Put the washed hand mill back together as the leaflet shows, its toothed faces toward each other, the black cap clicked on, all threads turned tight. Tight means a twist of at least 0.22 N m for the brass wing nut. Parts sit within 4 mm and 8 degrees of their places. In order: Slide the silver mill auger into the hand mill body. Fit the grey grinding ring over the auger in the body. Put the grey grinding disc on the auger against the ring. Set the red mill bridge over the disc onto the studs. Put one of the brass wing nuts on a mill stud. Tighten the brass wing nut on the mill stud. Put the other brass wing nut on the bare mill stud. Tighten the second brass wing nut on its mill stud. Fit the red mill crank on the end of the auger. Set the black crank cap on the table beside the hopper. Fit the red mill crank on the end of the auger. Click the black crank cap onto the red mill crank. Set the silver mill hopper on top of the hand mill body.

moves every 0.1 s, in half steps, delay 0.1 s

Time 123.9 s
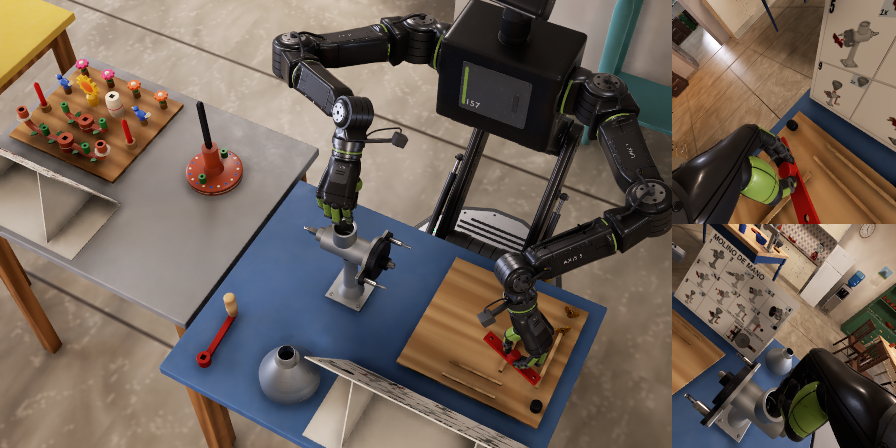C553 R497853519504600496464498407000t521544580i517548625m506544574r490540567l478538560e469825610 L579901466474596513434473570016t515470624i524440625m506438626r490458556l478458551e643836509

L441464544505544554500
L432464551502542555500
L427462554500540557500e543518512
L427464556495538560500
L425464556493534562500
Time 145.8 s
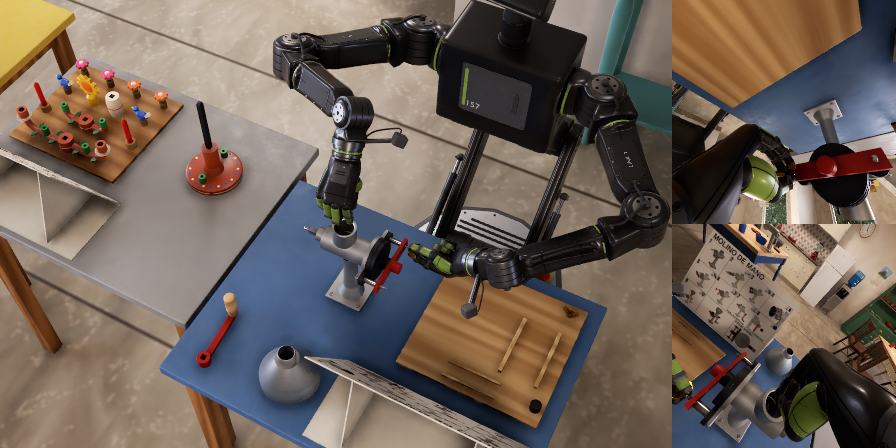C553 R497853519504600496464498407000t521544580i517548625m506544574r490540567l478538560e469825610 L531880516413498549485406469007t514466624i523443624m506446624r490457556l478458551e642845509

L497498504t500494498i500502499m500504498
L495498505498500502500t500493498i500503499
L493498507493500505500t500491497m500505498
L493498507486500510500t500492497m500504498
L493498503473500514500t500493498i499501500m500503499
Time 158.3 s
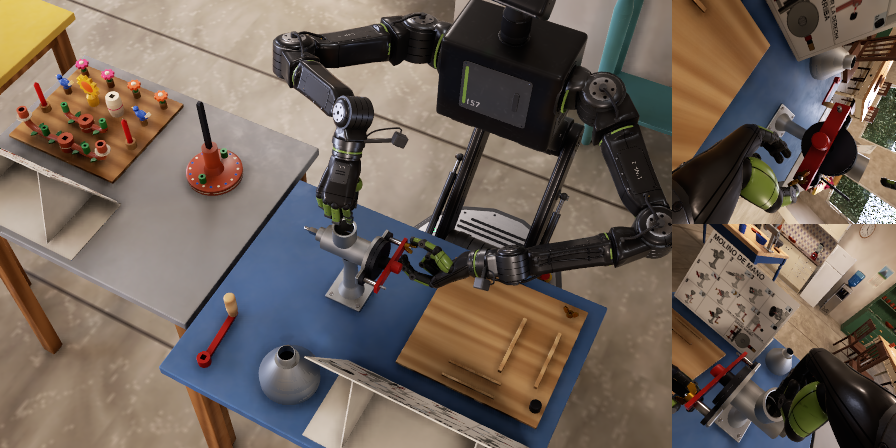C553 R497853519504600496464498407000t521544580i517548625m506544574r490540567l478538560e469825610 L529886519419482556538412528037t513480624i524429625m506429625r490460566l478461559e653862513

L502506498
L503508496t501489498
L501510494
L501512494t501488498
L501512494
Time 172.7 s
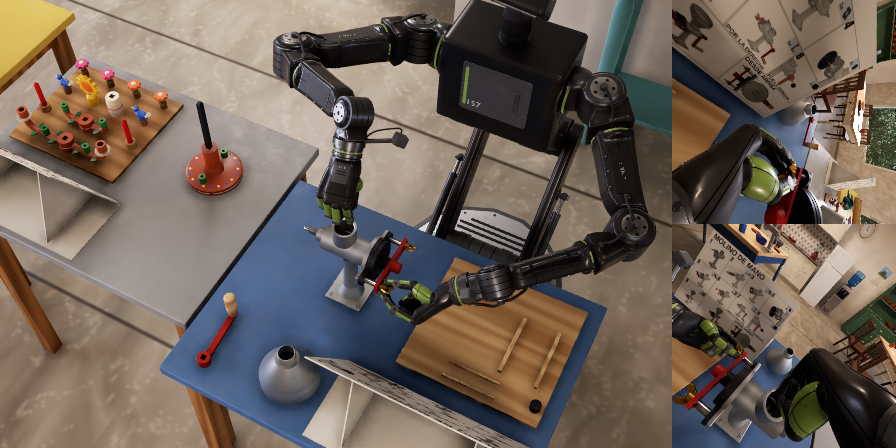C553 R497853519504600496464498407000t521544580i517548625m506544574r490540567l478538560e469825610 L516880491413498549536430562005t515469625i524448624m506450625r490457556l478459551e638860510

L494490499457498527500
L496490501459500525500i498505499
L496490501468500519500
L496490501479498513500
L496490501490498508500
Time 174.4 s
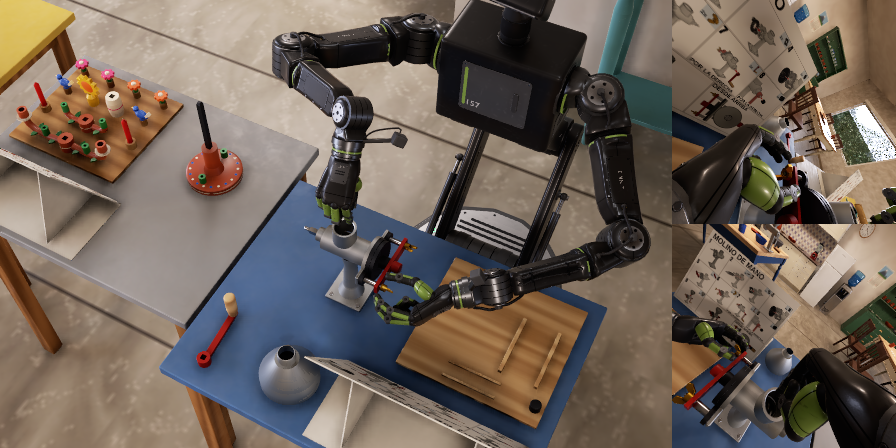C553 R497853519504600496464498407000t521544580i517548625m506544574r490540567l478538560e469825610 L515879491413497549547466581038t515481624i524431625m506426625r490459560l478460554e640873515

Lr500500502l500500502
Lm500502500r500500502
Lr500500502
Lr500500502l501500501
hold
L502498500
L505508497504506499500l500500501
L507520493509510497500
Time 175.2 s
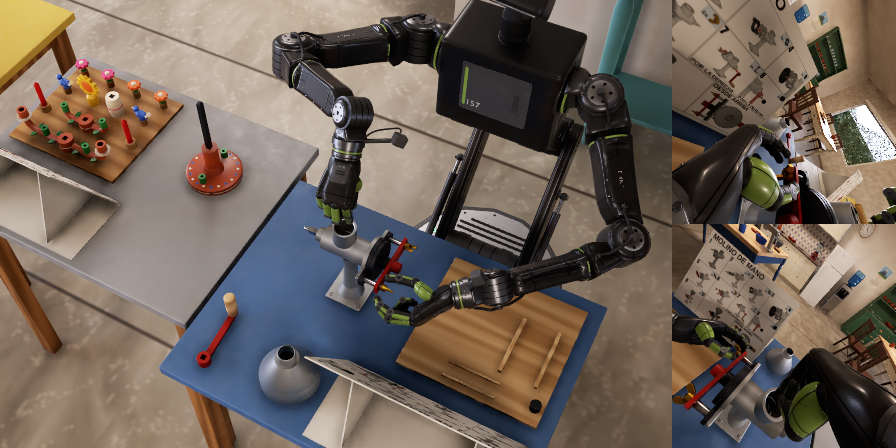C553 R497853519504600496464498407000t521544580i517548625m506544574r490540567l478538560e469825610 L515880490413497549547465581034t515478624i524429625m506429625r490460566l479460559e639875516

L503526492511512498500
L497524491510512500500
L490522488511512498500
L485516481511512498500
L482506476509512497500t499496499
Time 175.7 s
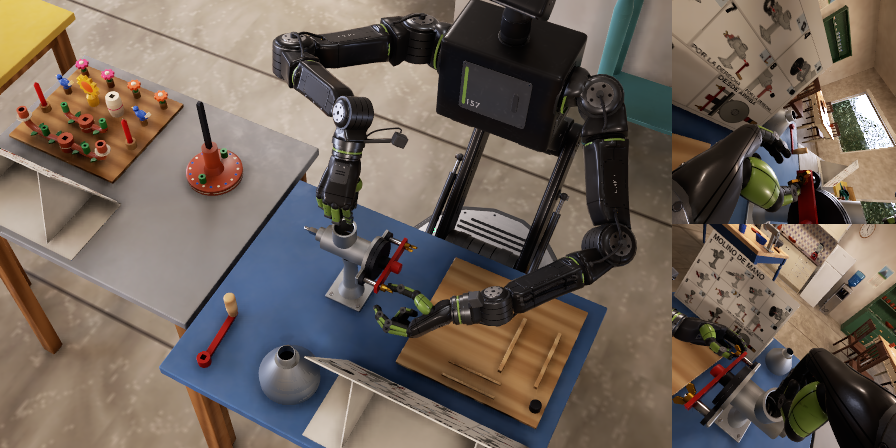C553 R497853519504600496464498407000t521544580i517548625m506544574r490540567l478538560e469825610 L515886488418494557554457572037t516481625i524429625m506429625r490460566l479461560e633880518

L482494474509510497500t499494499
L487478479506506499500t501492499
L492470486t503492499
L499464496t505493500
L505462507
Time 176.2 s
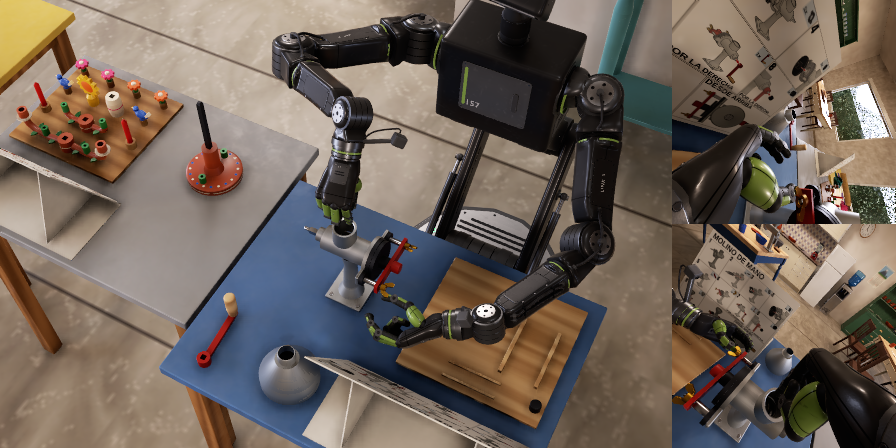C553 R497854519504600497464498407000t521544580i517548625m506544574r490540567l478538560e469825610 L511884483423491563559452565032t512476623i524429625m506429625r490460566l479461560e623877517

L511468518t505499501
L514478527500500498500t504503501e532490491
L515492531t503505501
L515502531t501507501
L514518525t499508501
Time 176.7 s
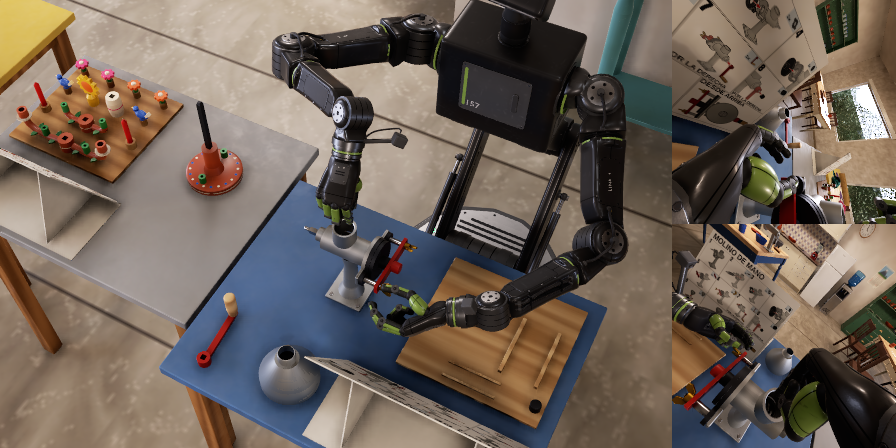C553 R497853519504600496464498407000t521544580i517548625m506544574r490540567l478538560e469825610 L514878488423491563559452565028t519472624i524429625m506429625r490460566l479461560e631876516

L511526518t497507501
L505530507t496506500
L498528498t495504500
L494524489t494502500
L489520480t494499500
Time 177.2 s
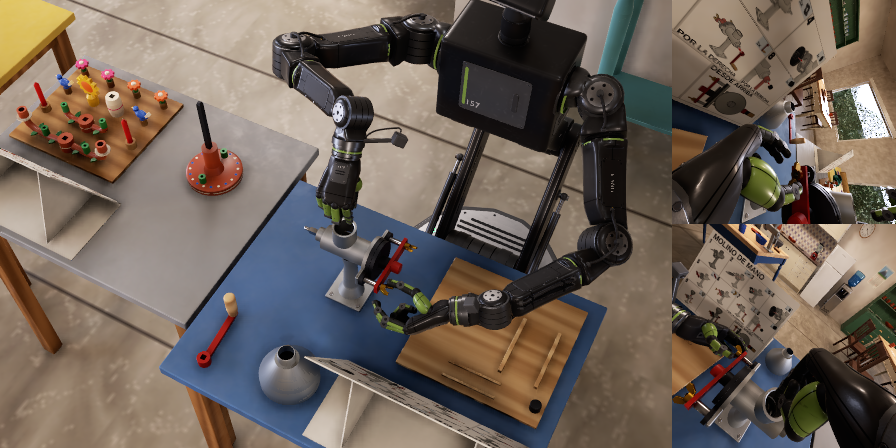C553 R497853519504600496464498407000t521544580i517548625m506544574r490540567l478538560e469825610 L515884490423491563559452565038t519481625i524429625m506429625r490460566l479461560e631879518

L486508473t494496499
L487496471t496493499
L488482476t498492499
L491472480t501491499
L497464491t504491499
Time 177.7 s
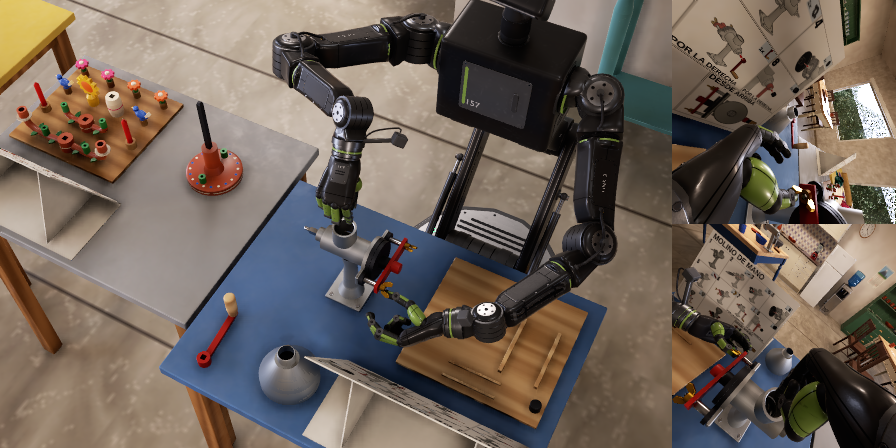C553 R497853519504600496464498407000t521544580i517548625m506544574r490540567l478538560e469825610 L511886484423491563559451565039t508482624i524429625m506429625r490460566l479461560e623877518

L504462503t507492499
L508466514t508495500
L512474522t508500501
L515486529t506503501e529496495
L515498531t504506502
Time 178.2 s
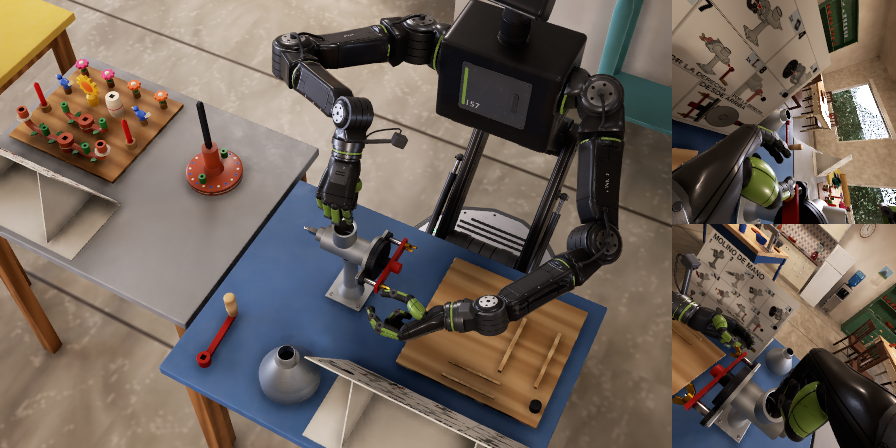C553 R497853519504600497464498407000t521544580i517548625m506544574r490540567l478538560e469825610 L512879485423491563558452565026t514470623i524429625m506429625r490460566l479461560e627876516

L513510529t502508502
L510522522t499509502
L506530511t497507501
L502530502t495506500
L495528493t494504500
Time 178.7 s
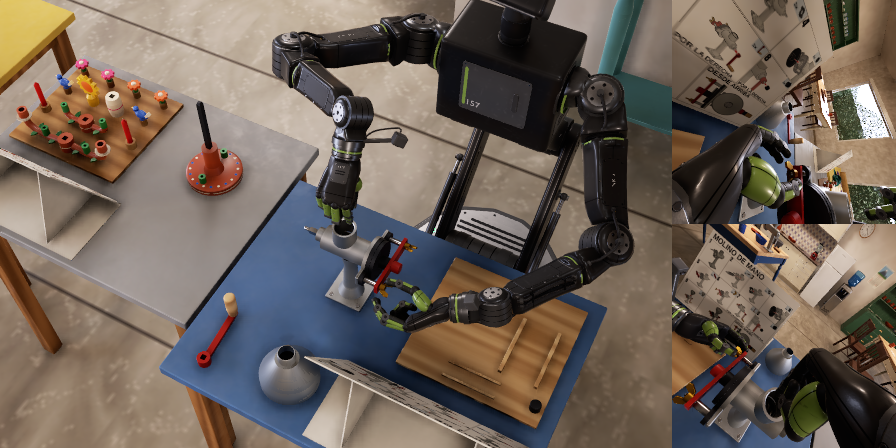C553 R497853519504600496464498407000t521544580i517548625m506544574r490540567l478538560e469825610 L515882491423491563559452565034t521477625i524429625m506429625r490460566l479461560e632878517

L491522482t493501499
L488512476t493497499
L487500471t495494499
L486488473t497492499
L490476478t500490499
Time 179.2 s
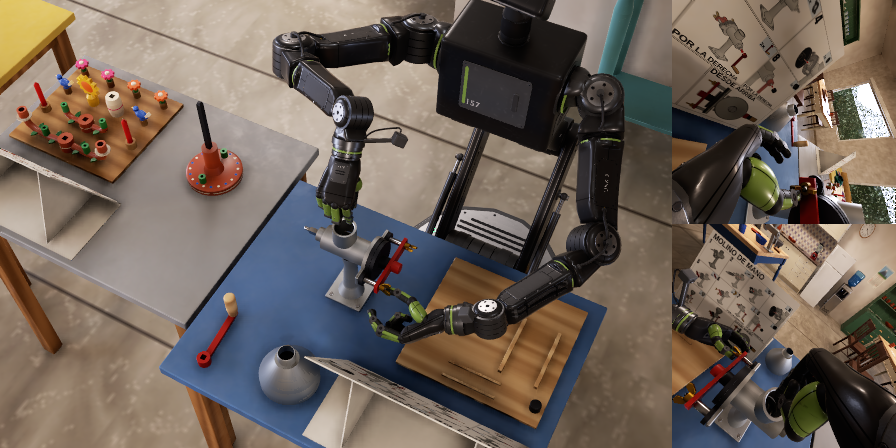C553 R497853519504600496464498407000t521544580i517548625m506544574r490540567l478538560e469825610 L512887487423491563559451565042t512485625i524429625m506429625r490460566l479461560e625879518

L494468487t503490499
L501464496t506491500
L506464509t507494500
L511468520t508498501
L515480529t507502501
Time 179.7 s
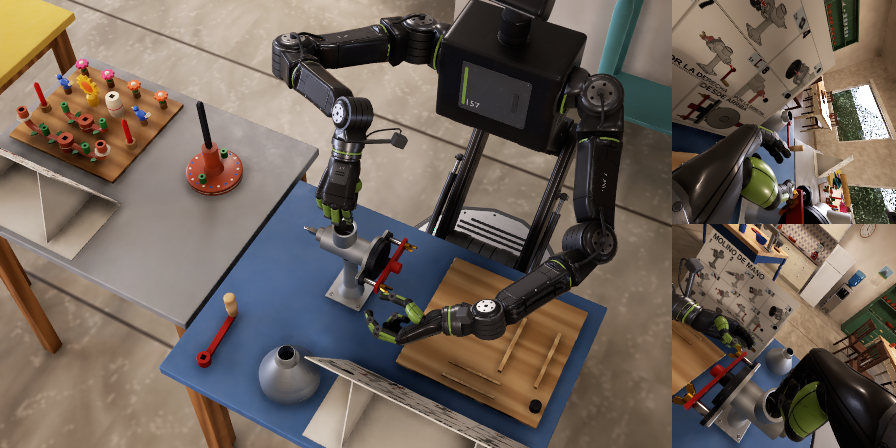C553 R497853519504600497464498407000t521544580i517548625m506544574r490540567l478538560e469825610 L511881484423491563559452565028t511472623i524429625m506429625r490460566l479461560e624876517

L517494531t505505501e531500497
L515510529t502507501
L512518524t500508501
L507526516t498508501
L503530505t496507501
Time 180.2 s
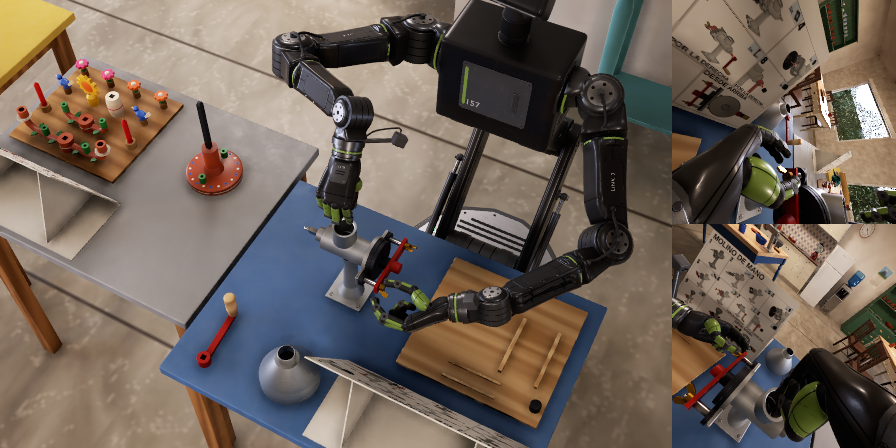C553 R497853519504600496464498407000t521544580i517548625m506544574r490540567l478538560e469825610 L515881490423491563558452565030t520473624i524429625m506429625r490460566l479461560e632877516

L497528495t494505501
L492526486t493502500
L488514478t493499499
L486506473t494496499
L487492471t496493499
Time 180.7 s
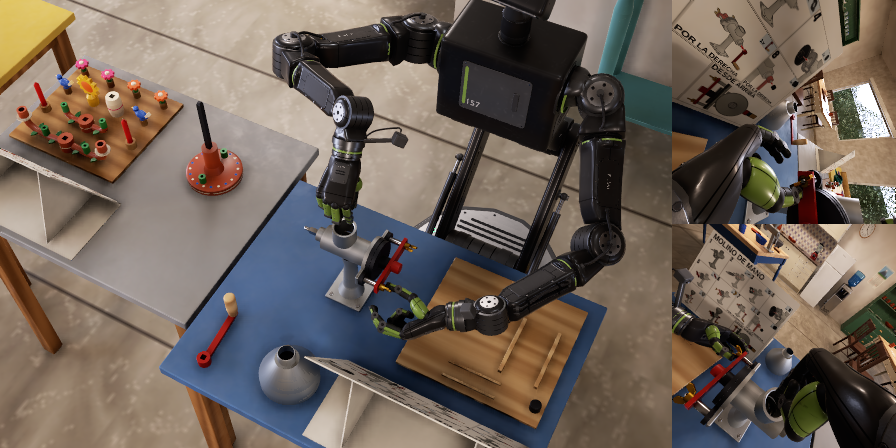C553 R497853519504600496464498407000t521544580i517548625m506544574r490540567l478538560e469825610 L513887489423491563559451565041t516485625i524429625m506429625r490460566l479461560e628880518

L490480476t498490499
L493470482t502489499
L499464492t505490499
L505462505t507492500
L509466518t508496500
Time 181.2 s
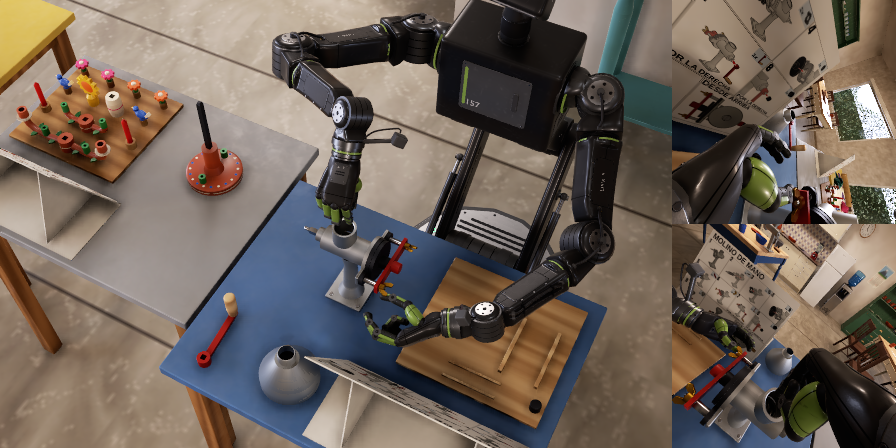C553 R497854519504600497464498407000t521544580i517548625m506544574r490540567l478538560e469825610 L511882484423491563558451565030t509474623i524429625m506429625r490460566l479461560e624876517

L514478527t507501501
L515488531t506504501
L513504531t504507502e527504499
L510516526t501508502
L507524518t498508501
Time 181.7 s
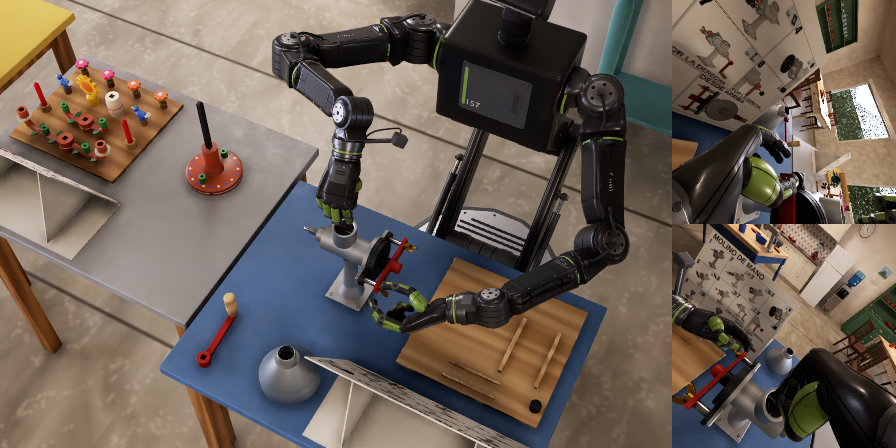C553 R497853519504600496464498407000t521544580i517548625m506544574r490540567l478538560e469825610 L514880489423491563558452565028t520472624i524429625m506429625r490460566l479461560e631876516

L503526509t496507501
L500524502t495506500
L499520496t494504500
L497514493t493501499
L497510493t492498499
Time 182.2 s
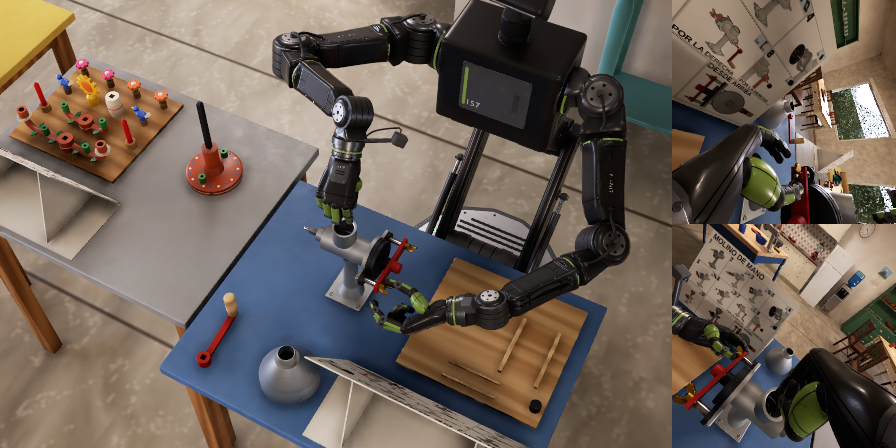C553 R497853519504600496464498407000t521544580i517548625m506544574r490540567l478538560e469825610 L514885490423491563559452565040t520483625i524429625m506429625r490460566l479461560e630879518

L501508496t492495499
Lt492492499
L502506498t492491499
Lt492490499
Lt493489499
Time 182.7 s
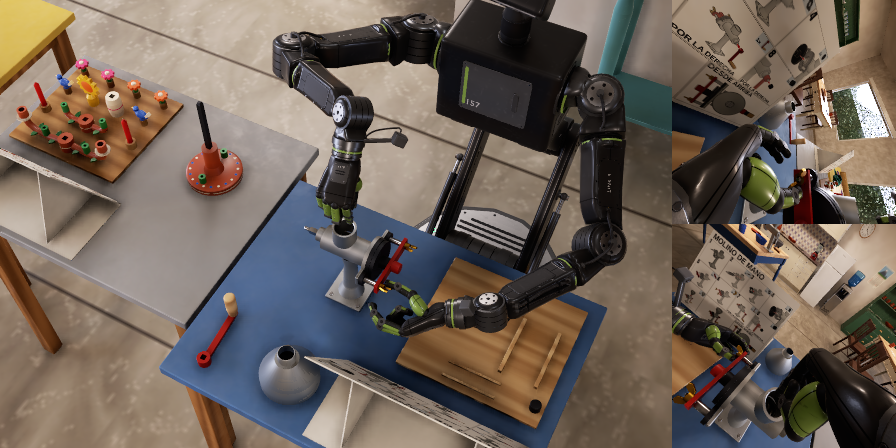C553 R497853519504600496464498407000t521544580i517548625m506544574r490540567l478538560e469825610 L513885490423491563559451565040t517484625i524429625m506429625r490460566l479461560e629879518

Lt493488498
L501508496t494488498
L501510494t494487498
L501510492
Lt495486497
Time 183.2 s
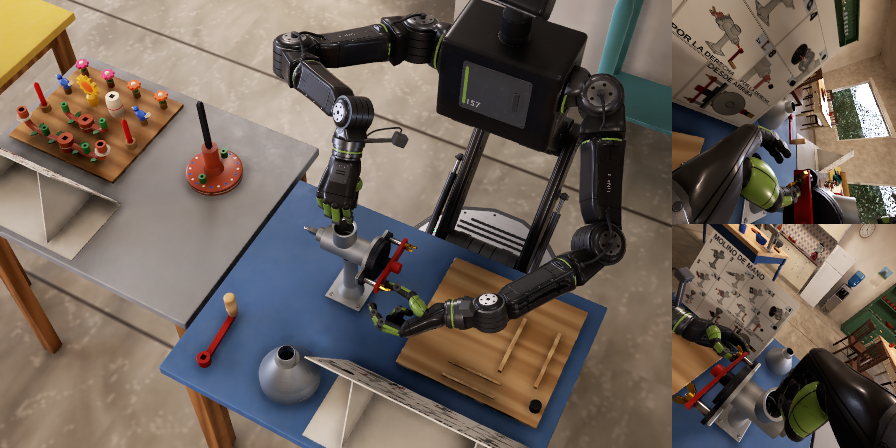C553 R497853519504600496464498407000t521544580i517548625m506544574r490540567l478538560e469825610 L513885490423491563559451565039t514482625i524429625m506429625r490460566l479461560e629879518

L501508494t495484497
hold
L501508494t496483496
Lt497482496
Lt497481496
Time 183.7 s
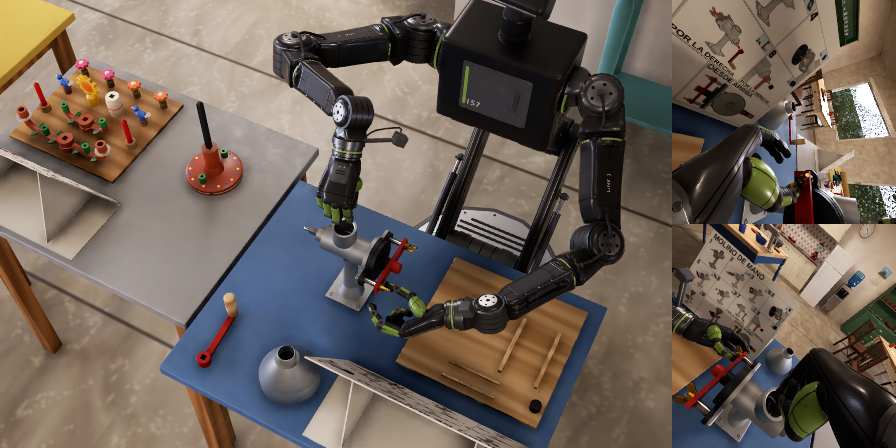C553 R497853519504600496464498407000t521544580i517548625m506544574r490540567l478538560e469825610 L513886490423491563559452564038t514482625i524429625m506429625r490460566l479461560e628879518

hold
Lt498481495
L499510492t498480495
L500510490t498479495
L500510488
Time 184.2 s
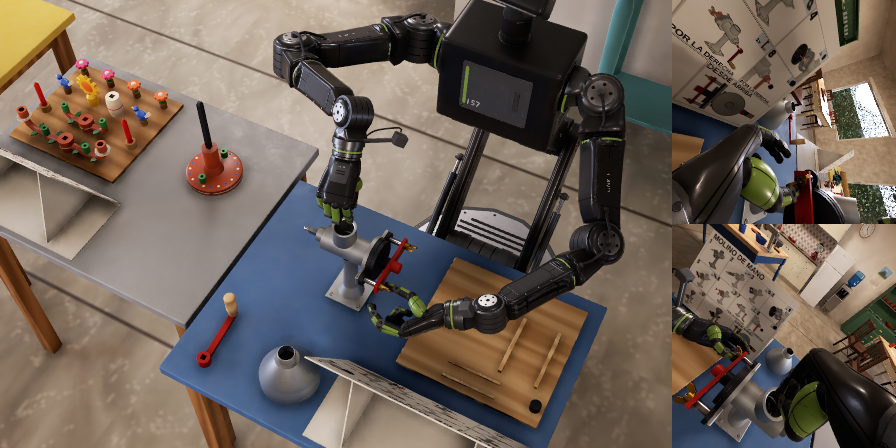C553 R497853519504600496464498407000t521544580i517548625m506544574r490540567l478538560e469825610 L513886490423491563559452564037t514481624i524429625m506429625r490460566l479461560e628879518

Lt499478495
L500508490
Lt500477495
hold
Lt500476494
L501508492t501475494
L503508494
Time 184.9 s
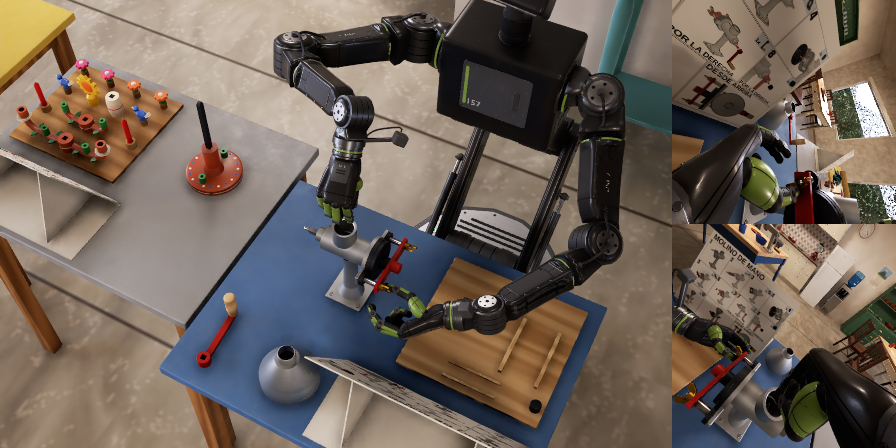C553 R497853520504600496464498407000t521544580i517548625m506544574r490540567l478538560e469825610 L513886489423491564559452564037t513481624i524429625m506429625r490460566l479461560e627879518

L509506497t501475494
L514502500t501475494
L525496494496498497500t501477494
L538488482491496494500
L541464473478496488500t501485495
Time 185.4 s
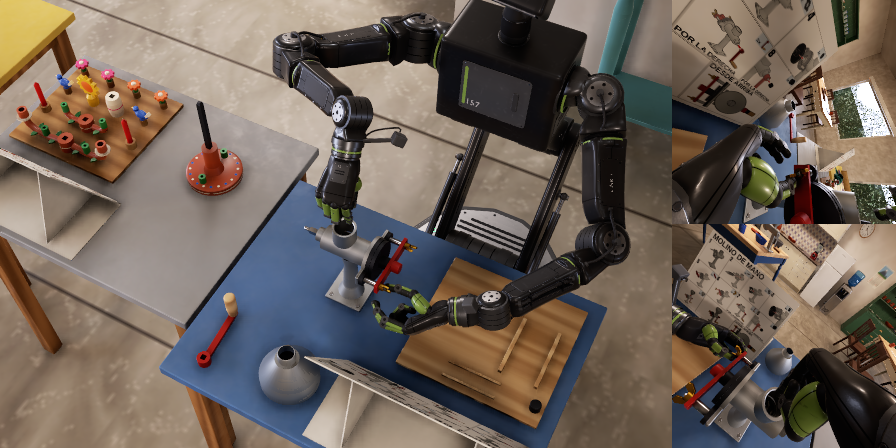C553 R496853519504600496464498407000t521544580i517548625m506544574r490540567l478538560e469825610 L516885491423493564559452565026t514470623i524429625m506429625r490460566l479461560e631879518

L534436467463496481500t502489496
L507410485448498474500t502504501e515394462
L478396508438500471500t500517504e490372464
L457396535435502468500t500518504e468370474
L448410554435504466500
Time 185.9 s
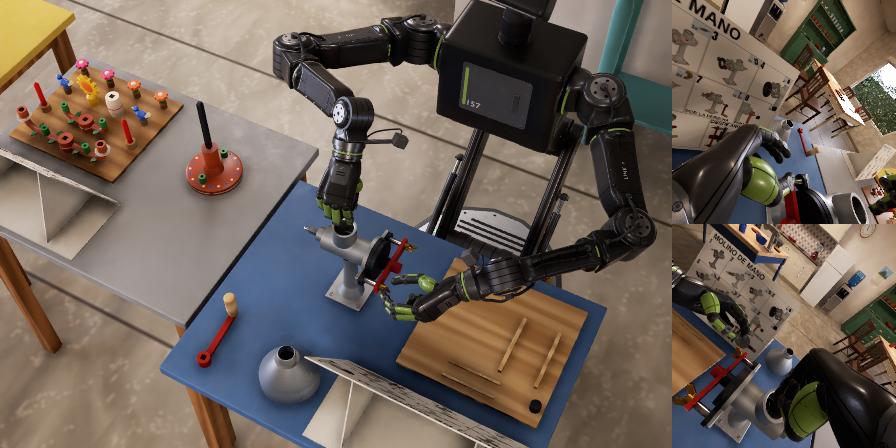C553 R497853519504600496464498407000t521544580i517548625m506544574r490540567l478538560e469825610 L516864488426540554549477584028t515472623i524429625m506429625r490460566l479461560e635851509

L453428569439506467500t500506501
L462444579443508468500
L477464571454508474500
L488478555469506482500
L497488530484504489500
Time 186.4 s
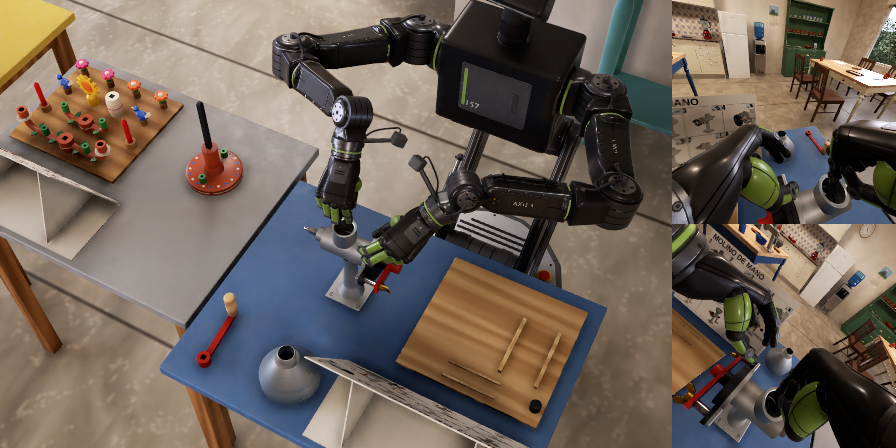C553 R497853519504600496464498407000t521544580i517548625m506544574r490540567l478538560e469825610 L507852505444577531552503585034t515477624i524429625m506429625r490460566l479461560e624830510

L502496513
L504498503498500500500
hold
hold
hold
R501498504 L501498504 B501500501
